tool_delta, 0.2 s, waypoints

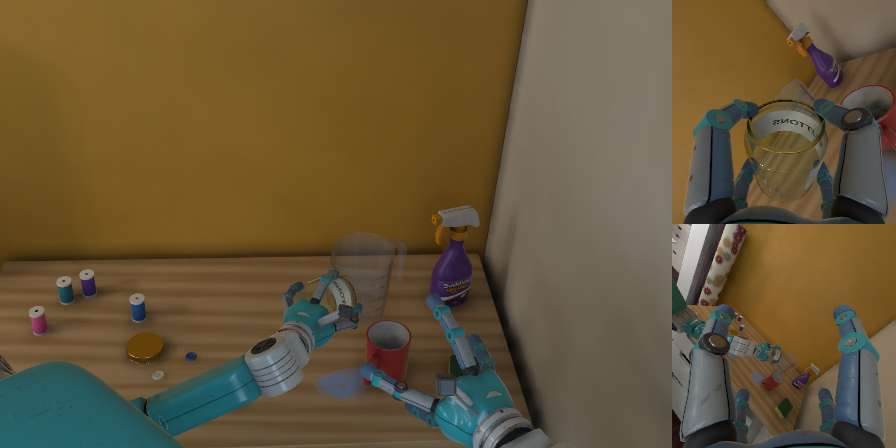R 123 707 710, -49 7 87, 87 14 48, 126, tips 0 -73 123, 72 0 123, 0 72 123, -72 0 123. L 23 986 1121, 38 17 91, 92 6 -40, 93, tips 0 49 123, 44 0 123, 0 -57 124, -61 0 124. Camera 1178, 2 60 80, 100 -3 0

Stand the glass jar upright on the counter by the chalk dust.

R500500500500500500500 L481484495497499471485t500488499i473494494m500530498r532493500
